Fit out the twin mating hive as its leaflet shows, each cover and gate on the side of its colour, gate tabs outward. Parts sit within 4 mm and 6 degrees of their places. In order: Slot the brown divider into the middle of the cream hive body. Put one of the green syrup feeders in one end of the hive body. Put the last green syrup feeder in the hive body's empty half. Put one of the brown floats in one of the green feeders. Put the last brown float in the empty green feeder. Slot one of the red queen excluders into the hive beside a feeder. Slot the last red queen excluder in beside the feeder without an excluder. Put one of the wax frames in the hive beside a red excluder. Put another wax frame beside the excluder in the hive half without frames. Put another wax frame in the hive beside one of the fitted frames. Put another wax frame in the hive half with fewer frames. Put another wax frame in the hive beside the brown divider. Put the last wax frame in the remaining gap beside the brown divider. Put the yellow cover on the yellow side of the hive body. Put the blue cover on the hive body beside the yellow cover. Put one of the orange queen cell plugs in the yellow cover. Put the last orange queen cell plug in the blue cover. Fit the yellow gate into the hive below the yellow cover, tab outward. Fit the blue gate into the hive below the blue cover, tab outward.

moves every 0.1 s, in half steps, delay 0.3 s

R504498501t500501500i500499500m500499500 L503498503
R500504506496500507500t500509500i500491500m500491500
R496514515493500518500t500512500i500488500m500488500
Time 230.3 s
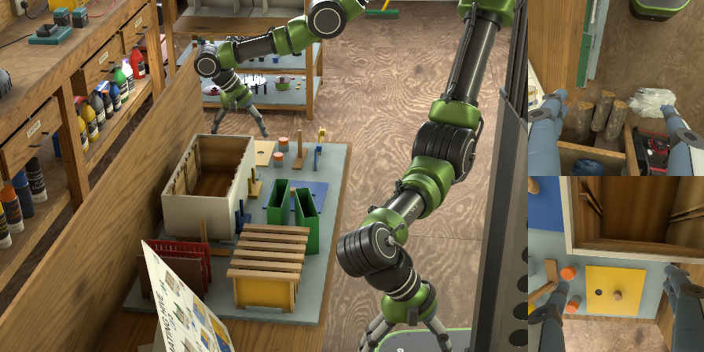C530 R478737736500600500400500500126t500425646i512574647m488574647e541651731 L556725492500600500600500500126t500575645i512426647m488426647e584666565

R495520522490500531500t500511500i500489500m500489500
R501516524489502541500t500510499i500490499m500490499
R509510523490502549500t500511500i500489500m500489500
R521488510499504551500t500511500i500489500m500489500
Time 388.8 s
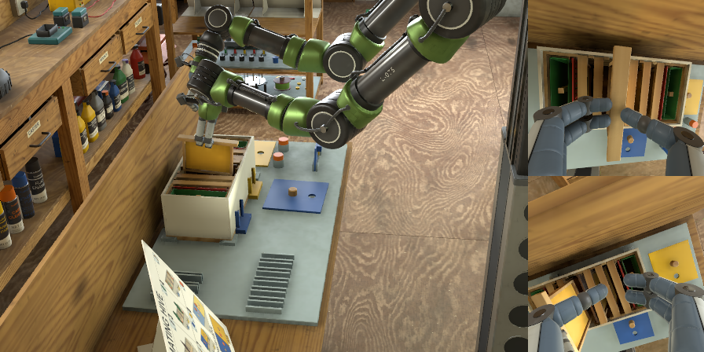C530 R453705712481598508542501591020t500481630i512518631m488518631e551666694 L461716678484597518520486597010t500514629i512487630m488487630e537663600

L500548497
L504538495
L507524495
L508514496501500498500
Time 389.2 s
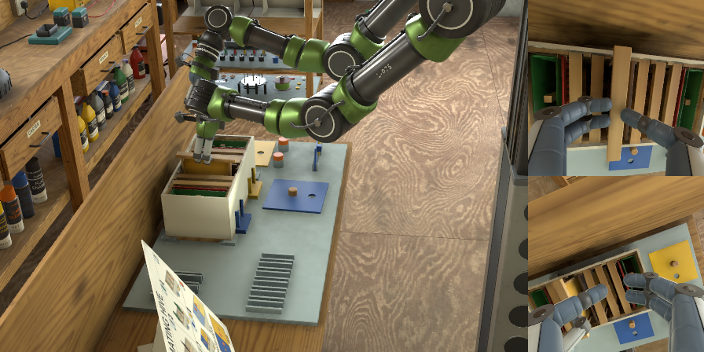C530 R453705713481598508542501591020t500481630i512518631m488518631e551666694 L458727678485597517519486597010t500514629i512487630m488487630e534660602

L508506496500500497500
L505504497500500494500
L503504497498500493500
L500502497499500492500
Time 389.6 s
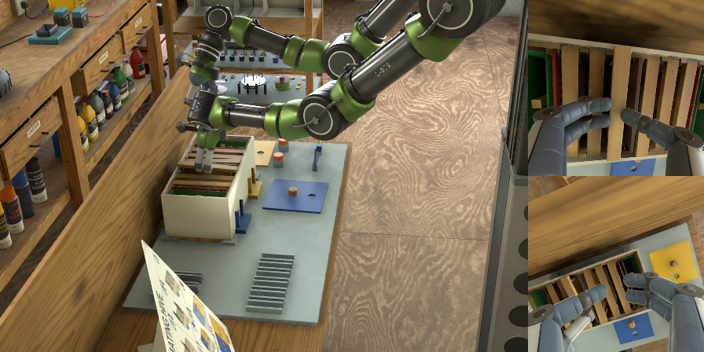C530 R453705712481598508542501591020t500481630i512518631m488518631e551666694 L459732678485597517519486597010t500514629i512487630m488487630e533660603

hold
hold
L504498495
hold
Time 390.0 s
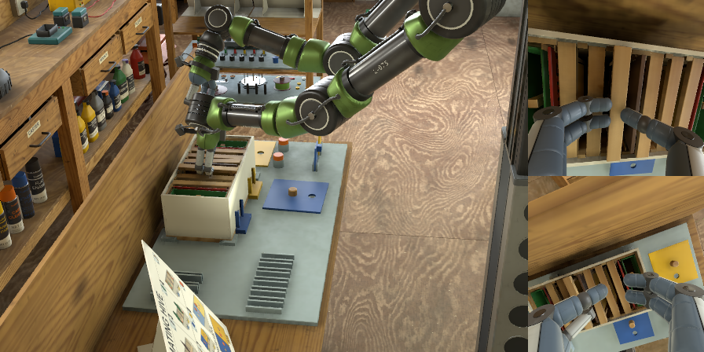C530 R453705713481598508542501591020t500481630i512518631m488518631e551666694 L459733678490598517519486597010t500514629i512487630m488487630e530656604

hold
hold
hold
Lt500496498i500503498m500503499
Lt500499500i500501500m500501500
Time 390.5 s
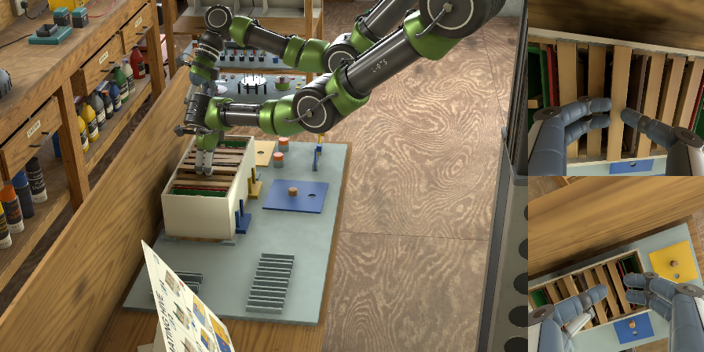C530 R453705712481598508542501591020t500481630i512518631m488518631e551666694 L459733678490598517519485597010t500514629i512487630m488487630e530656604

L503498500507502498500t500502500i500498500m500498500
L504496501511504496500t500503500i500497500m500497500
L505496504511502496500t500504500i500496500m500496500
L506498505
L506498505503500500500i500498500m500498500
L505498507
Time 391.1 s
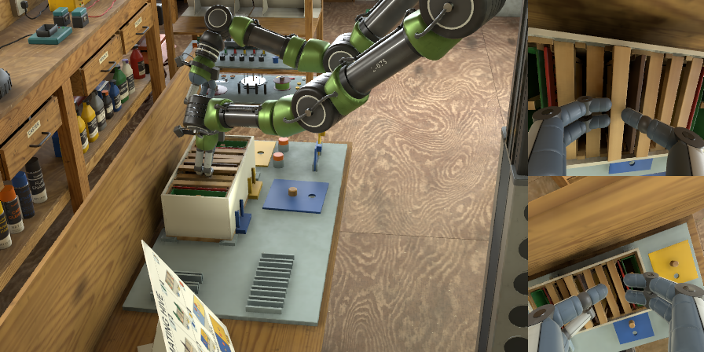C530 R453705712481598508542501591020t500481630i512518631m488518631e551666694 L459733679492597521520481596014t500516629i512485630m488485630e529656604

L505496507i500499500
L505496504
L504494501
L503488497
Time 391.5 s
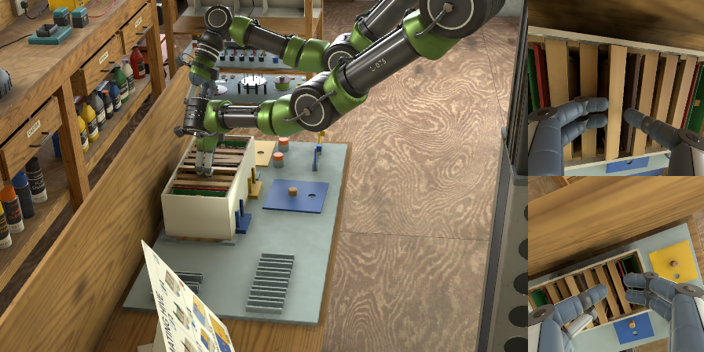C530 R453705712481598508542501591020t500481630i512518631m488518631e551666694 L460733680492597522520479596019t500518629i512483631m488482631e529655604

L504480495
L505472494t500501500
L512462492498506499500
L527456486496514499500
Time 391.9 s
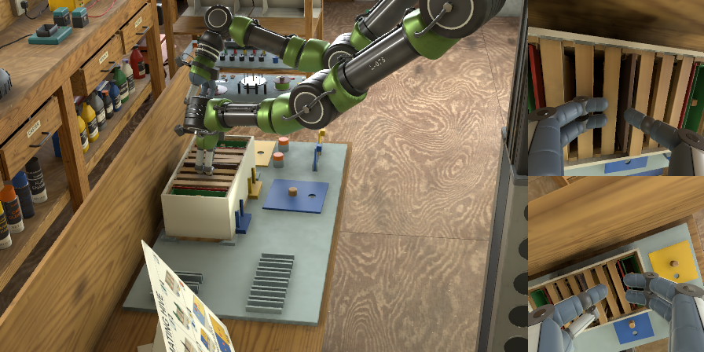C530 R453705713481598508542501591020t500481630i512518631m488518631e551666694 L460732681492597522520479596019t500519629i512482631m488482631e529655604

L559458477488530498500
L594464467484546497500
L616468459479560498500
L624470456477564499500
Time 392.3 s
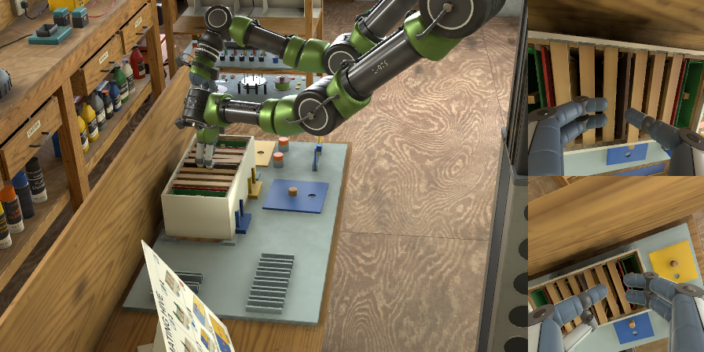C530 R453705712481598508542501591020t500481630i512518631m488518631e551666694 L462726680493597521525481595020t500519629i512482631m488482631e533660602

L624470456477566499500
L619472459479562500500
L599478466482552503500
L574484474486538501500
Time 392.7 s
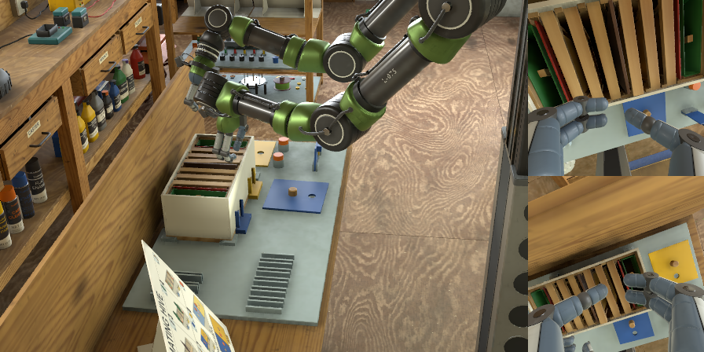C530 R453705712481598508542501591020t500481630i512518631m488518631e551666694 L482720673499599511556492583020t500519629i512482631m488482631e543668599

L543490484492522501500
L521494491
hold
hold
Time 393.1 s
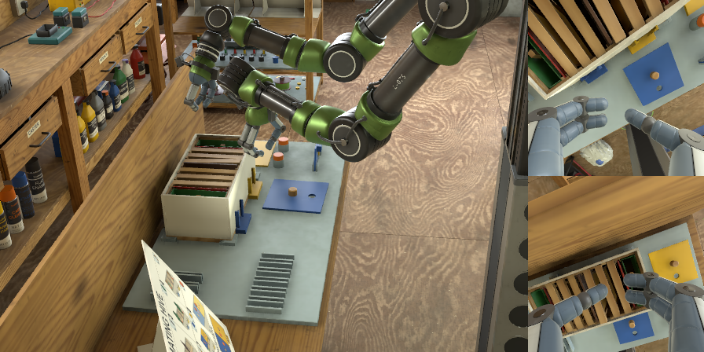C530 R453705712481598508542501591020t500481630i512518631m488518631e551666694 L498717668499600501578500563020t500519629i512482631m488482631e550672598

hold
L485506511504490498500
L468514525510478498500
L443524546517462499500
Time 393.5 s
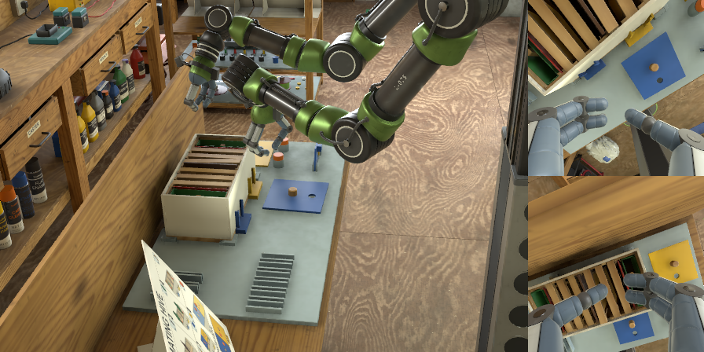C530 R453705712481598508542501591020t500481630i512518631m488518631e551666694 L500717667499600500579501561020t500519629i512482631m488482631e550672599

L428532560523450501500
L418536569527444505500
L419536568527442505500
L432528555523452507500
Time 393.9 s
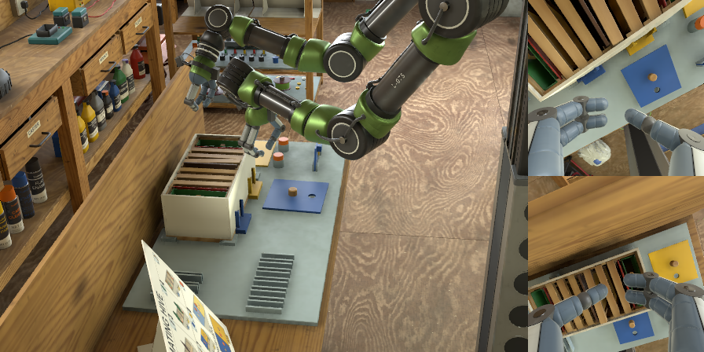C530 R453705712481598508542501591020t500481630i512518631m488518631e551666694 L493720673500600506569496572020t500519629i512482631m488482631e545669601

L449520541518462507500
L473510522510478506500
L489504509
hold
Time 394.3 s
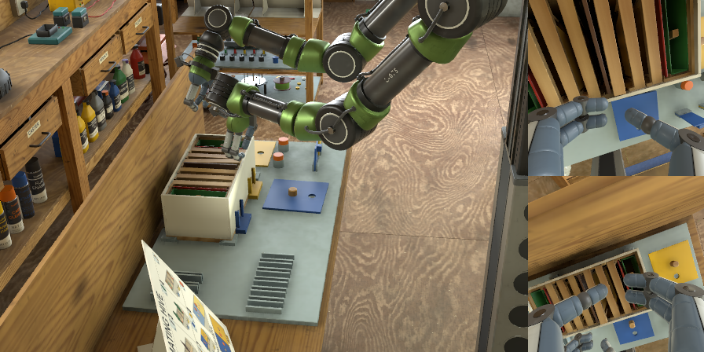C530 R453705713481598508542501591020t500481630i512518631m488518631e551666694 L479726685494598519543486589020t500519629i512482631m488482631e541665603

hold
hold
L500508500503498503500
L499518502505496504500
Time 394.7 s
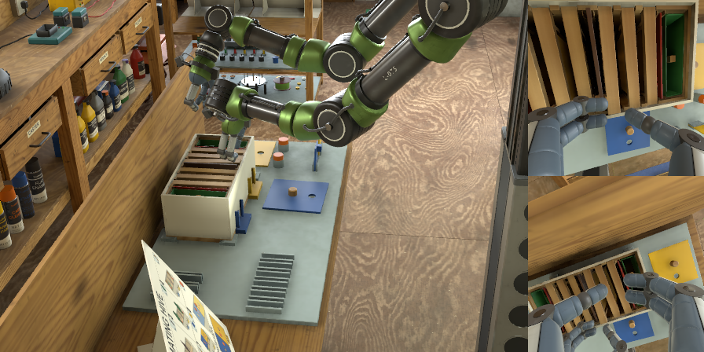C530 R453705712481598508542501591020t500481630i512518631m488518631e551666694 L476727687491597521537484591020t500519629i512482631m488482631e541665603

L499524502
L502520501
L503514503502500501500
L503506505
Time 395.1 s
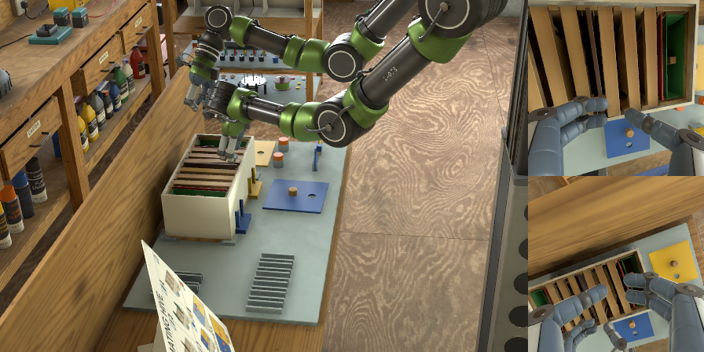C530 R453705712481598508542501591020t500481630i512518631m488518631e551666694 L476729688489597523536483592020t500519629i512482631m488482631e541665603

L503502505
L503498505
L505498504
L503498505
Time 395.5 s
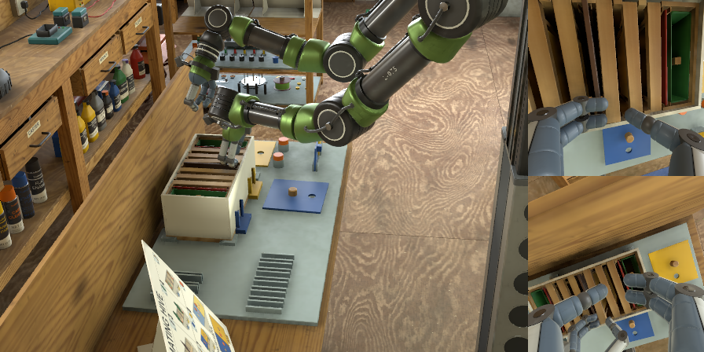C530 R453705712481598508542501591020t500481630i512518631m488518631e551666694 L476732689489597523536482592020t500519629i512482631m488482631e541664604

L505500504
L503500503
hold
L501496498
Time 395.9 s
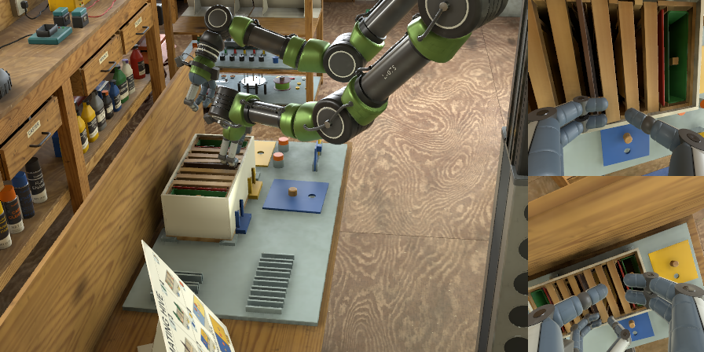C530 R453705712481598508542501591020t500481630i512518631m488518631e551666694 L476732690489597523536482592020t500519629i512482631m488482630e540663605

L503492497
L503486497
L505474491
L508464488
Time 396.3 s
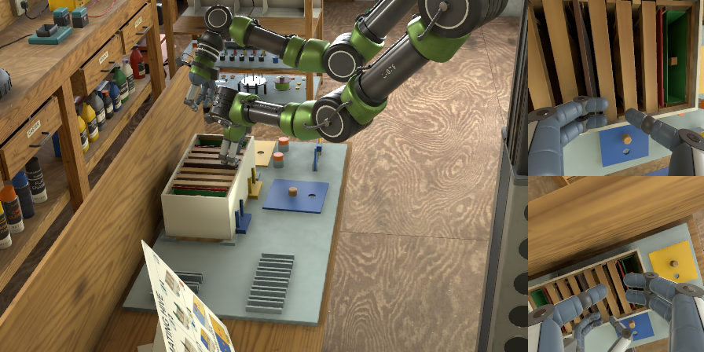C530 R453705712481598508542501591020t500481630i512518631m488518631e551666694 L476732690489597523536482592020t500519629i512482631m488482630e540663605

L508470488
L504484493
hold
hold
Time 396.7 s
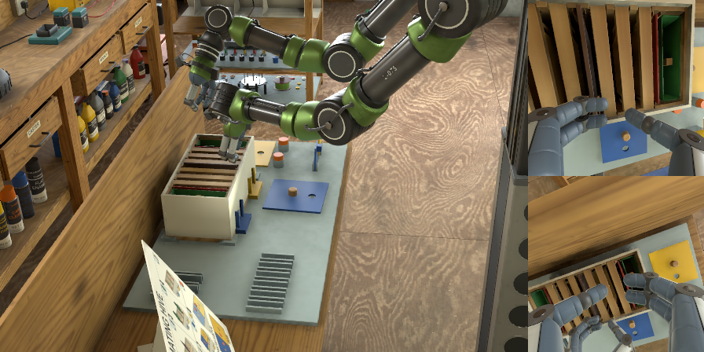C530 R453705713481598508542501591020t500481630i512518631m488518631e551666694 L477728690488597523536482592020t500519629i512482631m488482630e542665604

hold
hold
B499494503
B496484507
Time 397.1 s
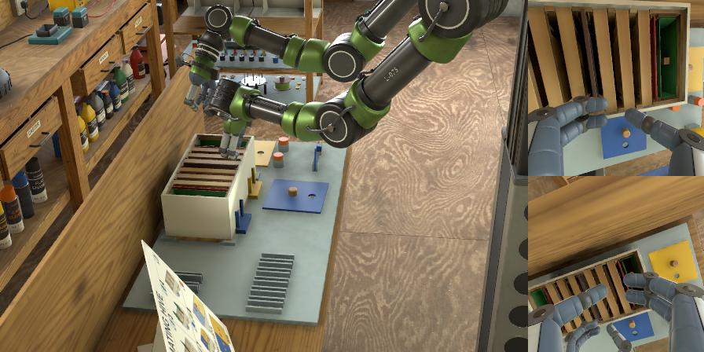C530 R453705712481598508542501591020t500481630i512518631m488518631e551666694 L477727689489597523536482592020t500519629i512482631m488482630e542665604

B493472512
B491462515
L508498509 B489454519
B488448522
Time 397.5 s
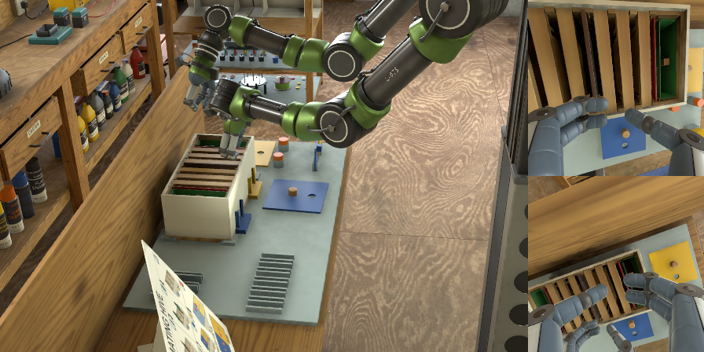C530 R453705713481598508541500591020t500481630i512518631m488518631e552666698 L477727690489596524534482592020t500519629i512482631m488482630e545665608

B487444523
R500498497 B487443523
B488445523
B489449522
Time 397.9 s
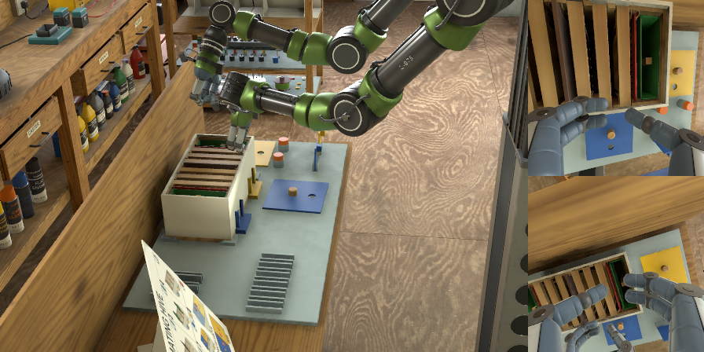C530 R456705724481598507536501593020t500481630i512518631m488518631e555666715 L481727702487597522529482594020t500519629i512482631m488482630e554665624

B490456519
B492465515
B494475510
B497486506
